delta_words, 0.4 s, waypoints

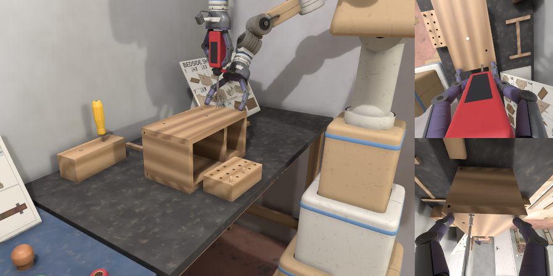R 55 267 1012, -37 75 -54, 82 0 -57, 110, tips 0 -64 146, 0 63 147. L 29 135 1024, -3 100 0, -71 -2 70, 35, tips 0 23 144, 0 -29 145. Base. Camera 430, 0 36 93, 100 0 0

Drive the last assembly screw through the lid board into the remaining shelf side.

R right 3 down 13 away 2 tipaway 1 tipright 1 close 15t500501501i500493501 L down 15 near 1 cw 1 close 15t500457472i500561454 B500500500
